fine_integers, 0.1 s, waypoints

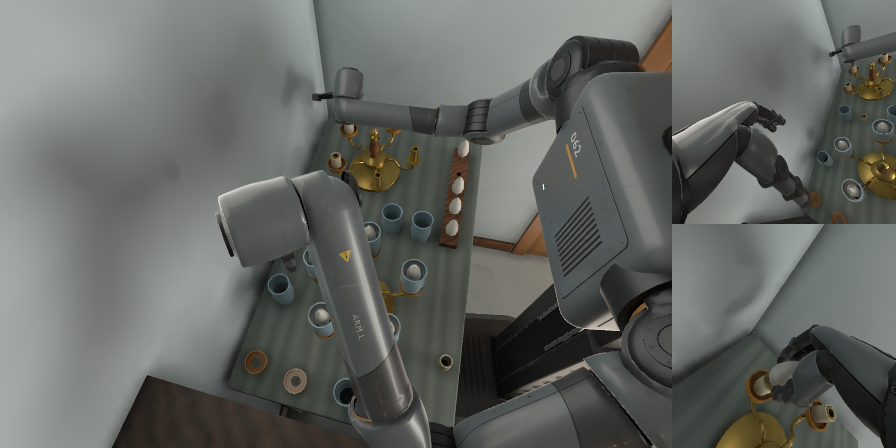R 505 -583 176, 0 -1 -100, 3 -100 1, 30, tips 15 22 124, 26 71 125, 6 67 124, -13 42 57. L 559 48 524, 0 -1 -100, -62 78 -1, 96, tips 17 13 122, 29 -106 123, 6 -107 125, -13 -40 67. Base. Camera 394 319 1018, 12 -51 -86, -99 -9 -8
50518,-58287,17574,31314,534,-47,3010,1466,2243,12358,2567,7058,12490,560,6747,12400,-1348,4214,5710,55941,4815,52371,-10359,29643,-103,9600,1687,1296,12185,2906,-10600,12348,560,-10692,12459,-1309,-4013,6699,0,0,0

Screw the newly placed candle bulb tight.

50509,-58393,17553,30836,5564,-157,3892,1566,1743,12358,2667,7658,12490,560,7447,12400,-1348,4114,5910,55901,4846,52402,-10168,29657,-138,9600,1691,1265,12196,2906,-10600,12348,560,-10692,12459,-1290,-4015,6689,-1,-2,-1
